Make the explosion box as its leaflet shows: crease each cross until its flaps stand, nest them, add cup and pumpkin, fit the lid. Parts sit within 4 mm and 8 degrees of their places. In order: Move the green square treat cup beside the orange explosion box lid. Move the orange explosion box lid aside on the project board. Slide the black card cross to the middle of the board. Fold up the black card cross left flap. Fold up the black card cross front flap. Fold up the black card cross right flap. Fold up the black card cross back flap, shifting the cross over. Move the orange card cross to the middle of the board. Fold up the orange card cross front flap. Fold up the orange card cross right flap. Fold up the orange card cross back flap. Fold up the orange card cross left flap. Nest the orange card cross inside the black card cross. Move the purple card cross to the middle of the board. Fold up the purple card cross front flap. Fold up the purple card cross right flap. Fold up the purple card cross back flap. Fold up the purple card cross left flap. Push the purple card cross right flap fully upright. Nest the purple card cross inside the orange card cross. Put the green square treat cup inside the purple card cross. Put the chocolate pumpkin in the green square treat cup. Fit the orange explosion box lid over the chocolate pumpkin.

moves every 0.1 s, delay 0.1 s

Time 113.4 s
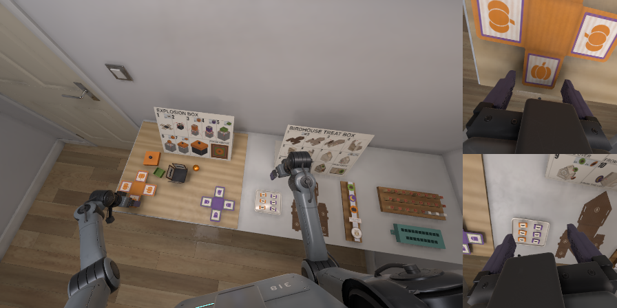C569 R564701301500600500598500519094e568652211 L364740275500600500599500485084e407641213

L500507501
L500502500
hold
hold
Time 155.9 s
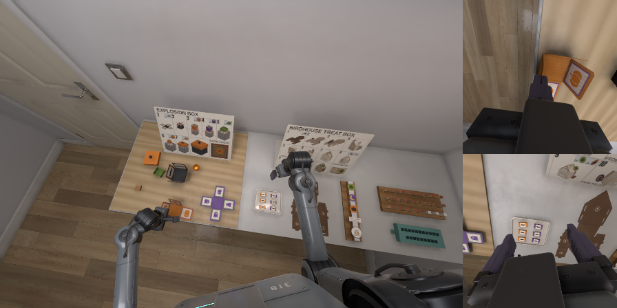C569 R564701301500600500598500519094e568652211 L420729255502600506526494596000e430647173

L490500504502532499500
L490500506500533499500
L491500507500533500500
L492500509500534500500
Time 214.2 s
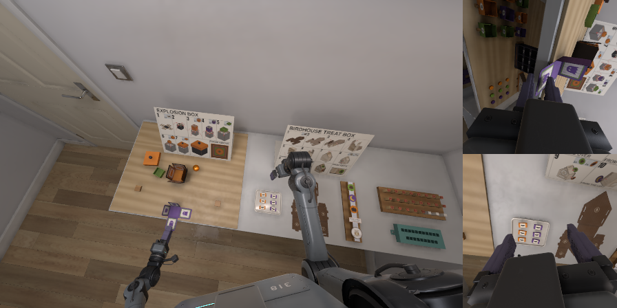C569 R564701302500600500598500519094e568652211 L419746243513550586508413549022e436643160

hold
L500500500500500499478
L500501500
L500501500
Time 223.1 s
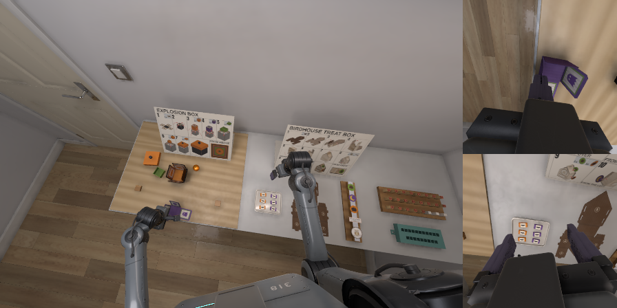C569 R564701301500600500598500519094e568652211 L420731255501600503533497594000e437648174

L493500505500531500500
L493500505500532500500
L494499506500532500500
L494500507499531500500
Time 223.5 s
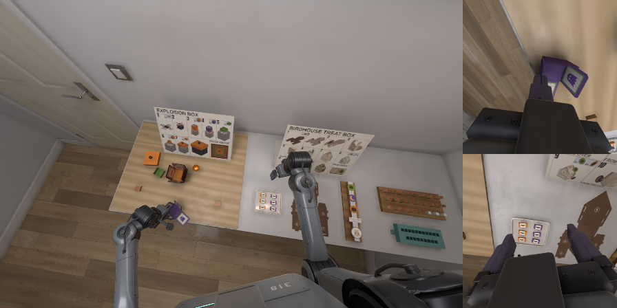C569 R564701301500600500598500519094e568652211 L417731258502600503569496573000e430648178

L496500507499531500500
L496500508500531500500
L497500508500531499500
L498501508500529499500
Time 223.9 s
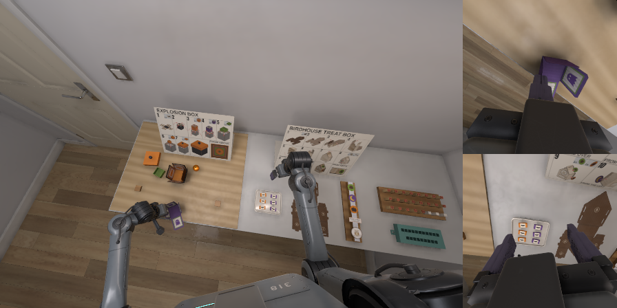C569 R564701301500600500598500519094e568652211 L415731261503600501595497533000e420647183

L499500508500527500500
L500500506500522500500
L500500504500516500500
L500500502500509500500
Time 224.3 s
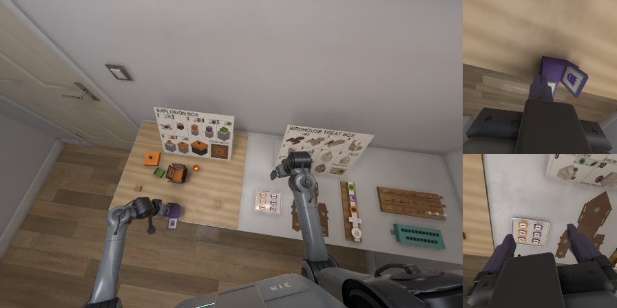C569 R564701301500600500598500519094e568652211 L415731264503600500600497492000e412645189

hold
hold
L500500500500499500522
hold
hold
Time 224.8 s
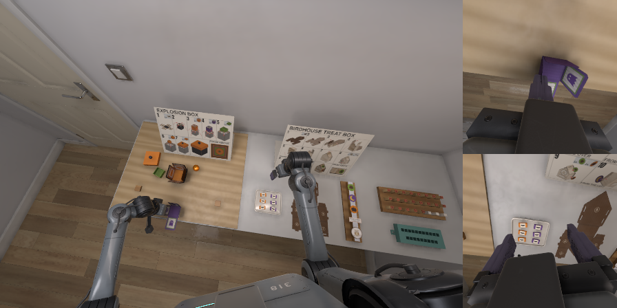C569 R564701301500600500598500519094e568652211 L415731265503600499599497485000e411644190

hold
hold
hold
L500499500
L500491500
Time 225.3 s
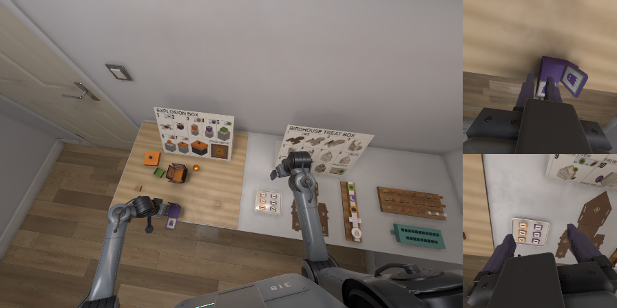C569 R564701301500600500598500519094e568652211 L415731265503600499599497485022e411644190

L501484499500498499500
L502486493502487497500
L504492486504475494500
L505498480505468492500
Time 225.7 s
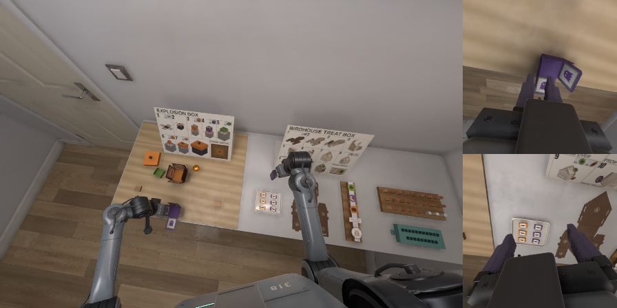C569 R564701302500600500598500519094e568652211 L415725263506600502600494498022e415645184

L505502480506465492500
L504503479507463492500
L504503479507463492500
L503503479507463492500
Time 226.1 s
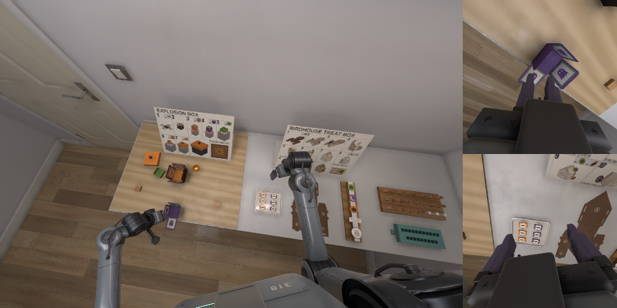C569 R564701301500600500598500519094e568652211 L417726255514598515588481543022e423644170

L503502480507463492500
L503503479507464491500
L502505480508465491500
L501513481515470490500
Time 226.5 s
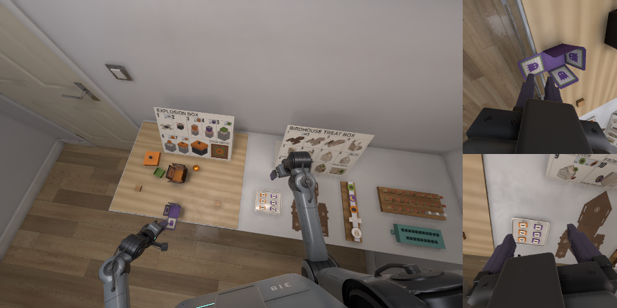C569 R564701301500600500598500519094e568652211 L418727245513594532549465580022e441641156

L501523482523476489500
L500528486526486491500e516500502
L500529492528496495500
L500527497527499497500
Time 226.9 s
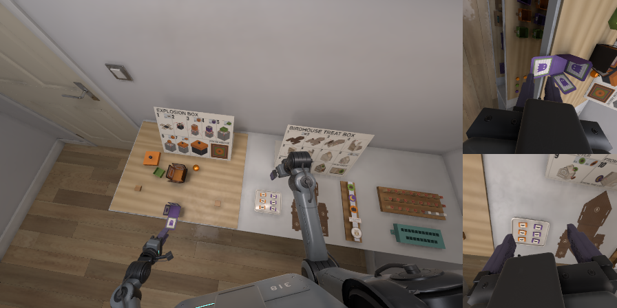C569 R564701301500600500598500519094e568652211 L418737238511574566511433573022e452639153

L500523502523499497500
L501516510517500497500
L501508516
L501503514
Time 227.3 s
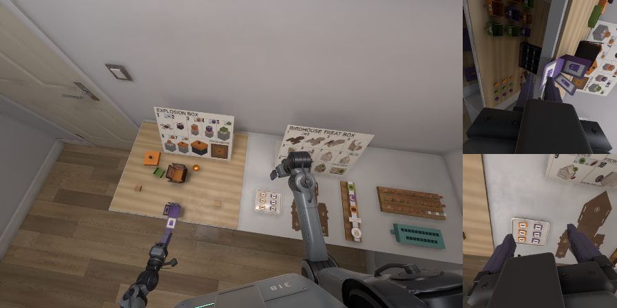C569 R564701301500600500598500519094e568652211 L419746239514551585508414551022e442644162

L502501507500500500500
L501500502
hold
hold
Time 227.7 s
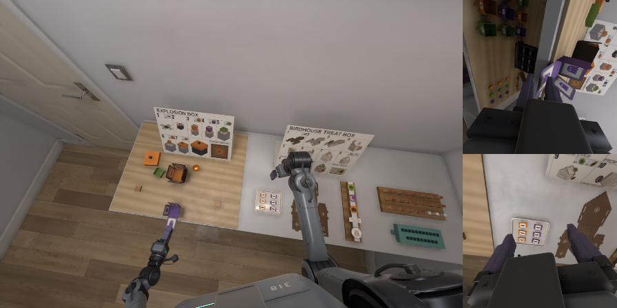C569 R564701301500600500598500519094e568652211 L419746243514550586508413549022e441645164

L500500500500500500478
hold
hold
hold
hold
